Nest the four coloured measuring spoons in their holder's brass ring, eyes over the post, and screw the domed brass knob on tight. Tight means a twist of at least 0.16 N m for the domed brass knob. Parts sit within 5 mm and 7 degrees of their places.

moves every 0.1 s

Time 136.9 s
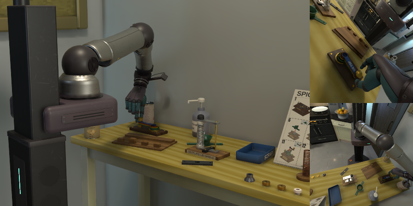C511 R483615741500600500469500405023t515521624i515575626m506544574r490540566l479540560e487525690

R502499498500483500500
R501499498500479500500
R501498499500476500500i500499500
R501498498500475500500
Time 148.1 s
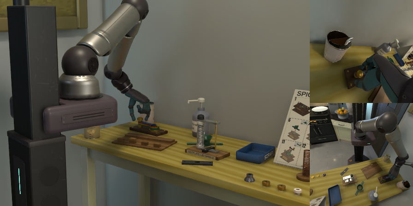C511 R484615742500600500600500505023t515520625i515573625m506544574r490540566l479539559e482499682

hold
R500499499
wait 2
Rt500506500i500496500
hold
Rt500506500i500496500
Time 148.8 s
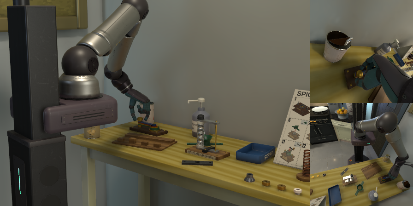C511 R484615742500600500600500505017t515525625i515570625m506544574r490540566l479539559e482499682

Rt500505500i500496500
Rt500505500i500496500
Rt500505500i500496500
Rt500500499i500495500
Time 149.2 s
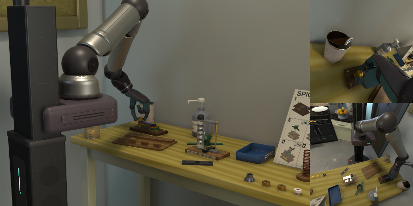C511 R484615742500600500600500505011t515528625i515566625m507544574r490540566l479539559e482499682

Ri500495500
Ri500498500
Rt502517496i502488496m500500499r500500499l500500499
Rt503532489i504475490m500500497r500500497l501500497
Rt505541481i507466482
